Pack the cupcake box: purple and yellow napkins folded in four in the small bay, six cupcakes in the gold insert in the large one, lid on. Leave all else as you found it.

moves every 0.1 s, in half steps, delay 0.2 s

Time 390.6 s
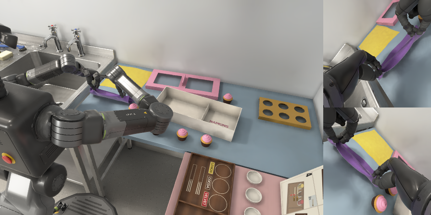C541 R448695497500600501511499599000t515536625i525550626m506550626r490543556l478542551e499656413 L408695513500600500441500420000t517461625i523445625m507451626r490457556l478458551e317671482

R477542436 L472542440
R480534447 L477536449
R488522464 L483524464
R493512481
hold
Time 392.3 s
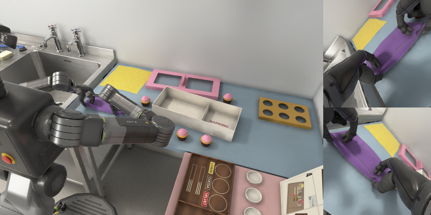C541 R443706482500600500511500599027t515526624i524568625m506568625r490541565l479539559e500662405 L402706498500600500441500419026t515474624i523432626m506432625r490460565l478461559e310678476

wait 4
R498498496 L497498495
R492498482 L492498482e493498499
R487498466 L487498466e488500497
R482496456 L483498457
R483492457 L482492456
R488474468 L485474467i500501500
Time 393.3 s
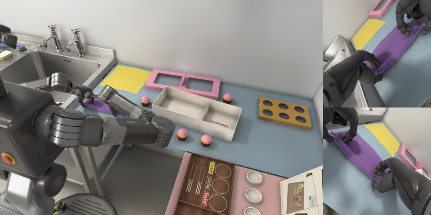C541 R441706478500600500511500599027t515526624i524568625m506568625r490540566l478539560e500662403 L401706494500600500441500419027t515474624i523432626m506432625r490460566l478461559e308678475

R492458482e507480506 L492458482
R497462493 L497464495
L499482498
hold
L499498498
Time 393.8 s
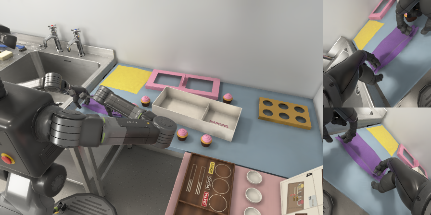C541 R439700473500600500511500599027t515526624i524568625m506568625r490540566l478539560e502660403 L398701489500600500441500419026t515474624i523433626m506432625r490460566l478461559e308677476

hold
hold
hold
L500500500
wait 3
R499476507500494500500t500494500i500506500m500506500 L489472509t500505500i500494500m500495500
R498458519500488500500t500488500i500511500m500512500 L479446521t500511500i500488500m500489500
R492456530500472500500t500485500i500515500m500515500 L467424537500506500500t500511500m500489500
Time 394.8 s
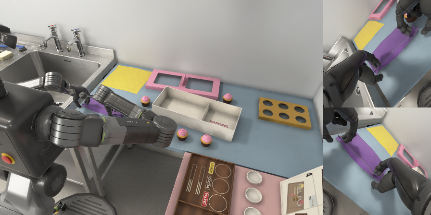C541 R439700473500600500511500599027t515526624i524568625m506568625r490540566l478539560e502660403 L398701489500600500441500419026t515474624i523433626m506432625r490460566l478461559e308676476

R482474533500456500500 L457422544500514500500
R478488532500444500500 L447418553500520500500
R476492533500440500500 L444416555500522500500i500499500
R476494533500440500500 L442418555500522500500
R477494535501440502500 L443418553500520500500
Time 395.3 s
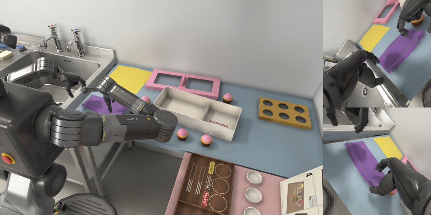C541 R436694480500600500479500598058t515511624i524583625m506583625r490540566l478539560e502655407 L389683498500600500433500425049t515486624i523421626m507421625r490460566l478461559e299665480

R476494533501440502500 L443420553500520500500
R476494533501442502500 L448424550500520500500
R476494533502440499500 L456436542500518500500
R476494533502440499500 L466450531500514500500
R478496532502442499500 L481472516
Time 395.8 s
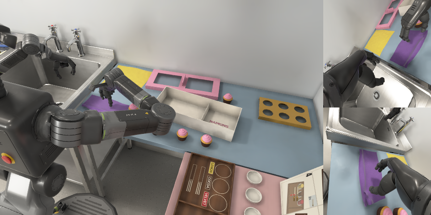C541 R431693489500600499435500576058t515510624i524584625m506584625r490540566l478539560e499652415 L376665511500600500422500438050t515486624i523421626m507421625r490460566l478461559e290654481

R478496530501444502500e466494551
R482496524500454500500
R488494517500466500500
R493496508502480499500
hold
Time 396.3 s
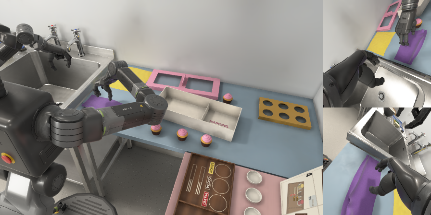C541 R425692496500600499409500541058t515510624i524584625m506584625r490540566l478539560e491651426 L373660515500600500419500441050t515486624i523421626m507421625r490460566l478461559e289652481

hold
hold
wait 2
R504500498
L501496497
hold
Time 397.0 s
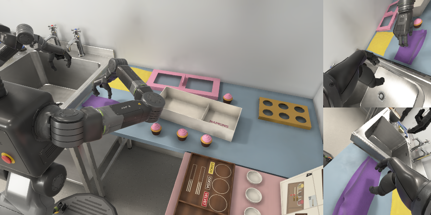C541 R425692497500600500407500536058t515510624i524584625m506584625r490540566l478539560e491651427 L373660515500600500419500441050t515486624i523421626m507421625r490460566l478461559e289652481

R501498497
L501498497
hold
R499512494500502500500
R498540490500504500500
R498562486499506498500
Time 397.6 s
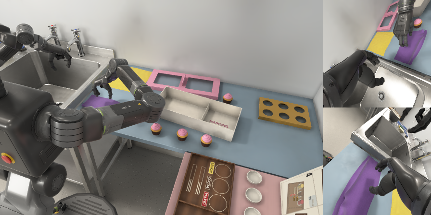C541 R425692497500600500407500536058t515510624i524584625m506584625r490540566l478539560e491652426 L373660515500600500419500441050t515486624i523421626m507421625r490460566l478461559e289652482

R497566488
R498554490500502500500
R497542495
R501532497
R501528497
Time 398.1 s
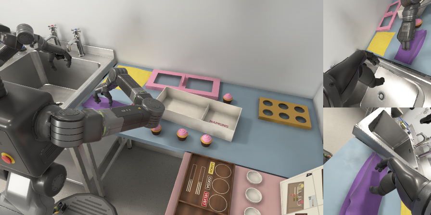C541 R425706495500600499408501539058t515510624i524584625m506584625r490540566l478539560e490658424 L373660515500600500419500441050t515486624i523421626m507421625r490460566l478461559e289652482

R503526497
hold
hold
Rt500502501
Rm500502501
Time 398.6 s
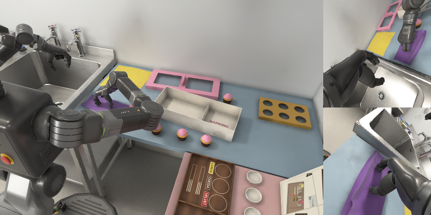C541 R424708495500600501408500539059t515509624i524583625m506582625r490540566l478539560e490659424 L373660514500600500419500441050t515486624i523421626m507421625r490460566l478461559e289652482

Rt500503501i499501501
hold
Rt500504500i500497501m500498501
Ri500495500m500496501
R505522496m500495500
R505522496t500505500i500495500m500495500
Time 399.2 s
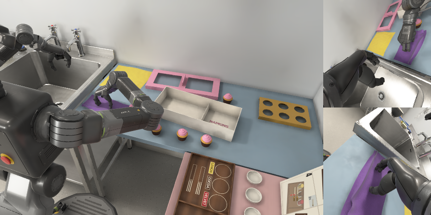C541 R424707495500600501408500539058t515508625i524581626m506581625r490540566l478539560e490659424 L373660514500600500419500441050t515486624i523421626m507421625r490460566l478461559e289652482

Ri500495500m500495500
R505520496i500495500m500495500
Rt500501500i500495500m500495500
Ri500495500m500495500
Ri500495500m500495500
Rt500501500i500495500
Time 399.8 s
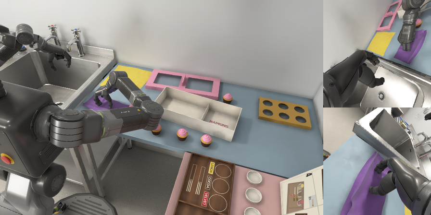C541 R424707495500600501408500539052t515508624i524577625m506574625r490540566l478539560e490659424 L373660514500600500419500441050t515486624i523421626m507421625r490460566l478461559e289652482

Ri500495500m500495500
Ri500495500
Rm500496500
Ri500496500m500496500
Ri500496500m500496500
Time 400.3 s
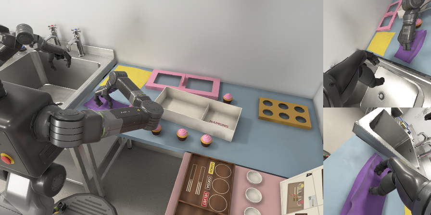C541 R424708495500600501408499539047t515508624i524571625m507568625r490540566l478539560e490659424 L373660514500600500419500441050t515486624i523421626m507421625r490460566l478461559e289652482

Ri500496500m500496500
Ri500496500m500496500
Ri500497500m500496500
R506520495i500497500m500496500
Ri500497500m500496500
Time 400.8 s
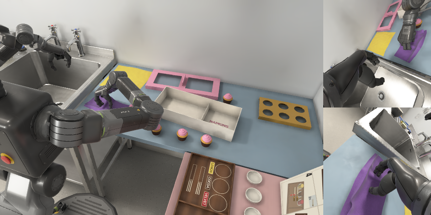C541 R424708495500600500408500539041t515508624i524566625m507562625r490540566l478539560e490659424 L373660514500600500419500441050t515486624i523421626m507421625r490460566l478461559e289652482

Rm500496501
Ri500498501m500496501
Ri500498501m500496501
Ri500498501m500496500
R508522494i500497500m500496500
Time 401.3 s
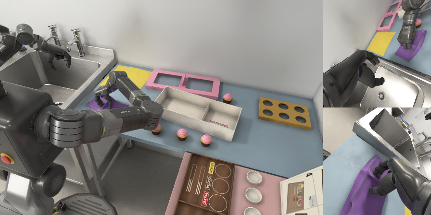C541 R424708495500600501408500539036t516508624i523561625m507556625r490540566l478539560e489659424 L373660514500600500419500441050t515486624i523421626m507421625r490460566l478461559e289652482

Ri500497500m500496500
Ri501497501m500496501
R506520495m500496501
Ri501498501m500496501
Ri500497501
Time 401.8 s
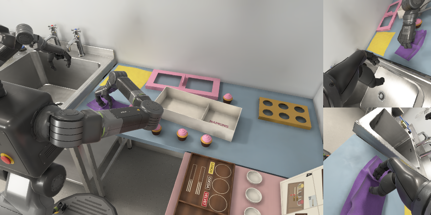C541 R424708495500600501408500539028t516508624i523554625m506549625r490540566l478539560e489659424 L373660514500600500419500441050t515486624i523421626m507421625r490460566l478461559e289652482

hold
Ri500497500
Rt499507500i501498500
Rt500514500i501500500m500499500r500500499l500500499
Rt500518499i499498499m499497498r500500497l501500497
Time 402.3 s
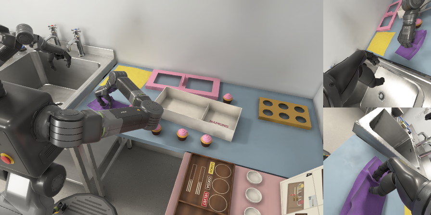C541 R424708495500600501408500539023t516508624i523548625m506545625r490540566l478539560e489659424 L373660514500600500419500441050t515486624i523421626m507421625r490460566l478461559e289652482

Rt500519498i499498499m499497498
R502520495t500517498i499497499r500500497
Rr500500497l501500497
R498520496499500503500
Rt501508500i500499500r500500497
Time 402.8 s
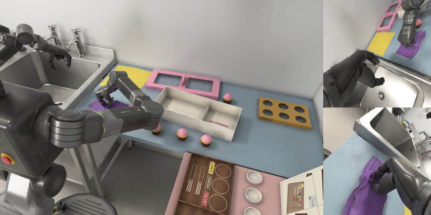C541 R425708495502600500408501539006t515523623i522544623m505543623r490540562l479539556e490659424 L373660514500600500419500441050t515486624i523421626m507421625r490460566l478461559e289652482

Ri500499500r500500497l500500498
Rt501508499i500498499l500500498
Rt501509499r500501497l500501498
hold
Rl500501499
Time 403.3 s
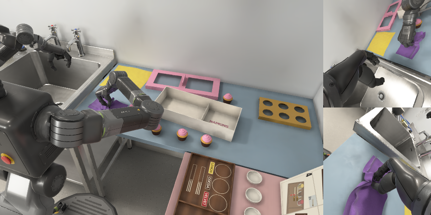C541 R425708495502600500408502539003t515525623i523543623m505543623r490540558l479540553e490659424 L373660514500600500419500441050t515486624i523421626m507421625r490460566l478461559e289652482

Rr499501499l500501499
R500508496
R500482496r500502499l500501499
R498454496
R499426498
R500416496
R500412496
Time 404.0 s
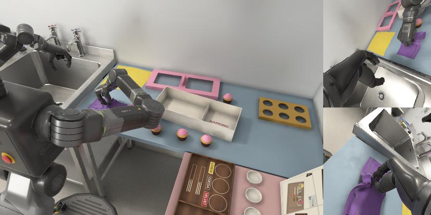C541 R425701495501600499408501539001t515528623i523544623m505544623r490543556l478542551e491656424 L373660515500600500419500441050t515486624i523421626m507421625r490460566l478461559e289652482

R501410497
R500408500e506454513
R500404500
R499404498
R500408496
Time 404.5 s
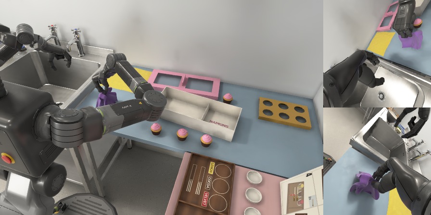C541 R425680495501600500408501539001t515528623i523544623m505544624r490543556l478542551e492646427 L373660515500600500419500441050t515486624i523421626m507421625r490460566l478461559e289652482

R501422497
R501442497
R499468498
hold
hold
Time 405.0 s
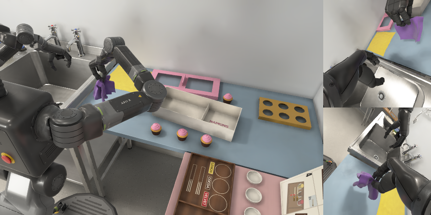C541 R425663495500600500408501539001t515528623i523544623m505544624r490543556l478542551e492639430 L373660515500600500419500441050t515486624i523421626m507421625r490460566l478461559e289652481

hold
hold
hold
hold
hold
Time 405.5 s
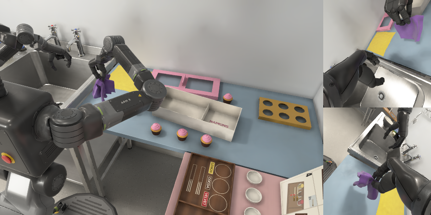C541 R425663495500600499408501539001t515528623i523544623m505544624r490543556l478542551e492639430 L373660515500600500419500441050t515486624i523421626m507421625r490460566l478461559e289652481

hold
hold
hold
hold
hold
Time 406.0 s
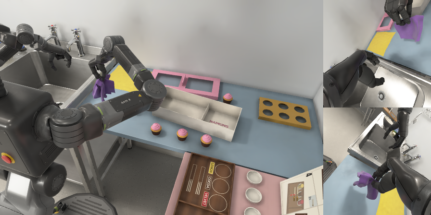C541 R425663495500600499408501539001t515528623i523544623m505544624r490543556l478542551e492639430 L373660515500600500419500441050t515486624i523421626m507421625r490460566l478461559e289652482

hold
B501499500
B506491503
B515480507
B524467512
B531458514
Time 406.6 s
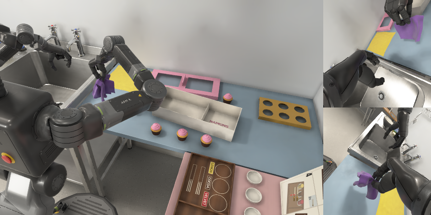C541 R425663495501600500408501539001t515528623i523544623m505544624r490543556l478542551e496639432 L373660515501600500419500441050t515486624i523421626m507421625r490460566l478461559e293652482

B535452516
B536451517
B534454517
B529461514
B521472510
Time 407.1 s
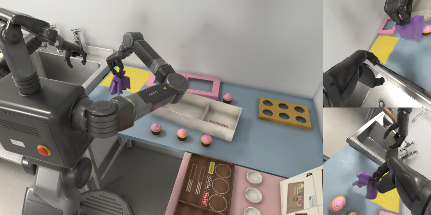C541 R448664507500600499406500534001t515528623i523544623m505544624r490543556l478542551e521639448 L396660524500600500423500437050t515486624i523421626m507421625r490460566l478461559e315652486

B512484505
hold
hold
hold
hold
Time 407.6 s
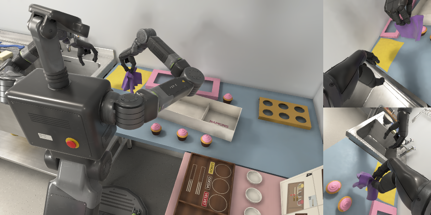C541 R457663512500600500405500531001t515528623i523544623m505544624r490543556l478542551e529639453 L404660528500600500424500435050t515486624i523421626m507421625r490460566l478461559e322652487

hold
hold
hold
hold
hold
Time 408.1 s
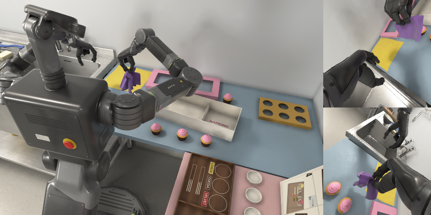C541 R457664513500600499405501531001t515528623i523544623m505544624r490543556l478542551e529639453 L404660528500600500424500435050t515486624i523421626m507421625r490460566l478461559e323652488

hold
hold
hold
hold
hold
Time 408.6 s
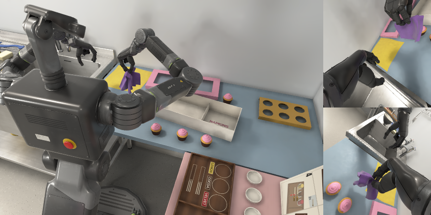C541 R457663512501600500405501531001t515528623i523544623m505544624r490543556l478542551e529639453 L403660528500600500424500435050t515486624i523421626m507421625r490460566l478461559e323652488

hold
hold
hold
R525486486
R553474476500502500500
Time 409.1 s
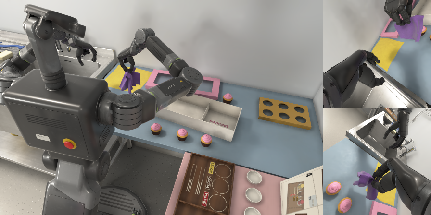C541 R456663512501600500405501531001t515528623i523544623m505544624r490543556l478542551e529639453 L403660528500600500424500435050t515486624i523421626m507421625r490460566l478461559e323652488

R579464466500504500500
R587464460500504500500
R594472456500504500500
R597480457500504500500
R599490457500504500500e546494428
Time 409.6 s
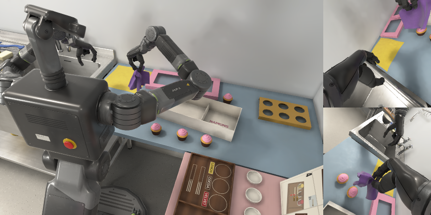C541 R473657505501600500406501534001t515528623i523544623m505544624r490543556l478542551e539637442 L403660528500600500424500435050t515486624i523421626m507421625r490460566l478461559e323652488

R601494456500504500500e543492425
R601498456500504500500e539496422
R603498455498504501500e535494422
R601498456498504501500
R601498456500506500500
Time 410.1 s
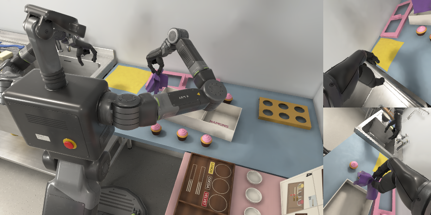C541 R497656495500600500407500537001t515528623i523544623m505544624r490543556l478542551e549636424 L404660528500600500424500435050t515486624i523421626m507421625r490460566l478461559e323652488

R599498457
R600498454499504498500
R601498456499504498500
R598498455500504500500
R597498457500504500500
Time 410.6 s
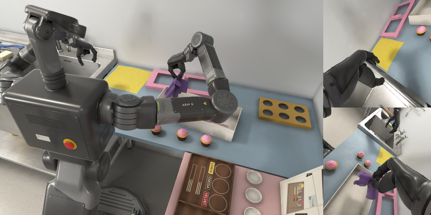C541 R522656485500600500409500541001t515528623i523544623m505544624r490543556l478542551e554634407 L404660528500600500424500435050t515486624i523421626m507421625r490460566l478461559e323652488

R593498459500504500500
R579498466499504498500
R558498473
R530498484
hold
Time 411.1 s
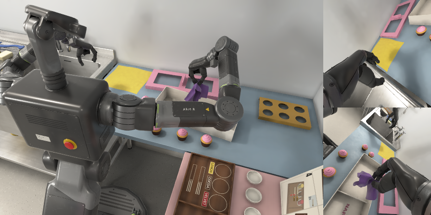C541 R543656476500600501410499543001t515528623i523544623m505544624r490543556l478542551e555633397 L404660528500600500424500435050t515486624i523421626m507421625r490460566l478461559e323652488

hold
hold
hold
hold
R494496501
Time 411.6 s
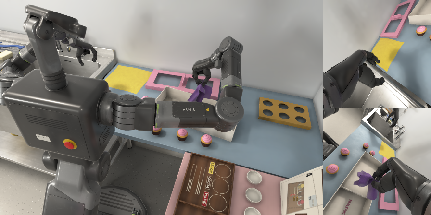C541 R544656475500600500410500543001t515528623i523544623m505544624r490543556l478542551e555633397 L404660528500600500424500435050t515486624i523421626m507421625r490460566l478461559e323652488

hold
hold
hold
hold
hold
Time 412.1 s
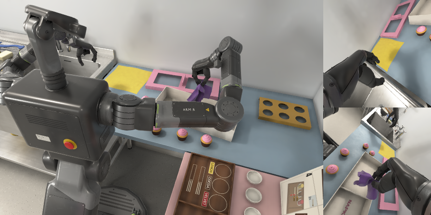C541 R544656475500600500410500543001t515528623i523544623m505544624r490543556l478542551e555633397 L404660528500600500424500435050t515486624i523421626m507421625r490460566l478461559e323652488

hold
hold
hold
hold
hold
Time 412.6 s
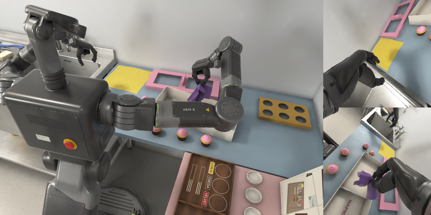C541 R544656475500600500410500543001t515528623i523544623m505544624r490543556l478542551e555633397 L404660528500600500424500435050t515486624i523421626m507421625r490460566l478461559e323652488

hold
hold
hold
hold
hold
hold
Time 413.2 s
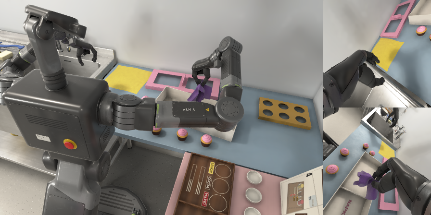C541 R544656475500600500410500543001t515528623i523544623m505544624r490543556l478542551e555633397 L404660528500600500424500435050t515486624i523421626m507421625r490460566l478461559e323652488

R489524505
R484552512
R491572509e500506491
R507572501
R527566487
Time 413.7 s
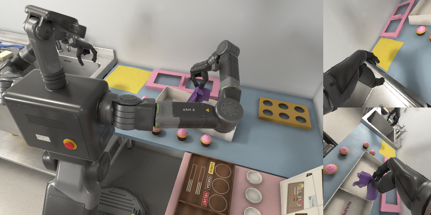C541 R542664477500600500410500543001t515528623i523544623m505544624r490543556l478542551e555634397 L404660528500600500424500435050t515486624i523421626m507421625r490460566l478461559e323652488

R541558479
R549548473
R552538474
R552532474
R552528474
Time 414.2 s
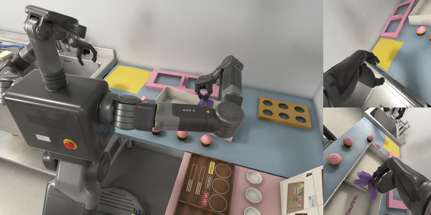C541 R552678473500600500410500543001t515528623i523544623m505544624r490543556l478542551e555635392 L404660528500600500424500435050t515486624i523421626m507421625r490460566l478461559e323652488

R548530476
R544532475
R542536476
R543536478
R541538479
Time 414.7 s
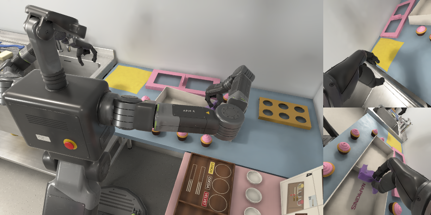C541 R564686467500600500410500543001t515528623i523544623m505544624r490543556l478542551e555636391 L404660528500600500424500435050t515486624i523421626m507421625r490460566l478461559e323652488

R539538480
R537540481
R535542481
R534544482
R532544483
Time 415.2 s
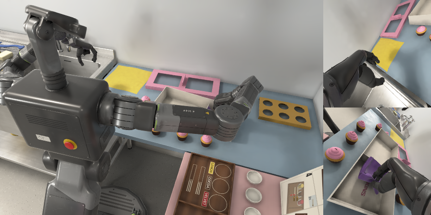C541 R574696462500600500410500543001t515528623i523544623m505544624r490543556l478542551e554639393 L404660528500600500424500435050t515486624i523421626m507421625r490460566l478461559e323652488

R526538486
R523530487
R512518492
hold
hold
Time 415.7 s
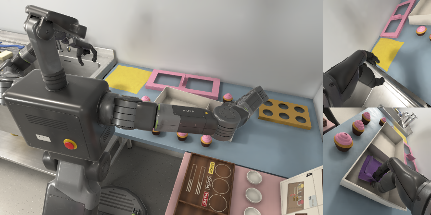C541 R580705459500600500410500543001t515528623i523544623m505544623r490543556l478542551e554642397 L404660528500600500424500435050t515486624i523421626m507421625r490460566l478461559e323652488

hold
Ri499500500m501500500l500500501 L510512522500496500500
Rt500503500i501509502m501509501r499499502l501499503 L524526546500490500500
Rt500500501i502517503m501519502r500498505l501498507 L537540571500486500500
Ri501519502m500517501r500498509l500498505 L542544582500482500500
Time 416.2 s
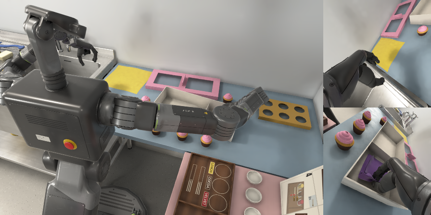C541 R580705459500600500410500543002t515529623i523546624m506546624r490543556l478541552e554642397 L406662531500600500426500433050t515486624i523421626m507421625r490460566l478461559e325653489

Ri500515501m500514501l500499503 L545546587502482499500
Rt500499500l500500502 L545548587502482499500
Rr500500502 L545548587502482499500
R497492499 L543550584502482499500
R497468499i500500499l500500501 L540554578502484499500
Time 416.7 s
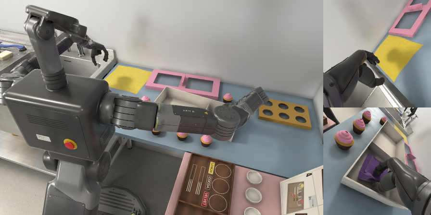C541 R580705459500600500410500543023t515528624i524566626m507566625r490540565l478540558e554642397 L417673552500600499436499423050t515486624i523421626m507421625r490460566l478461559e340656495

R496440500l500500501 L536560574502488499500
R492414502 L530566561502492499500
R485404505 L523568551
R469402519500504500500e503468488 L518564538
R452414533500512500500 L513552527
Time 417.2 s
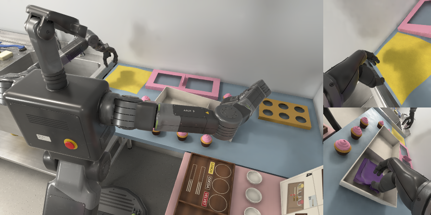C541 R579692460500600500410500543024t515527624i524566625m507566625r490540566l478540559e554638394 L426688568500600499443499418050t515486624i523421626m507421625r490460566l478461559e355658497

R428444555501520502500 L507530515
R415474570501526502500 L501512506503498501500
R404494579501530502500
R403498582500532500500
R402498583500532500500
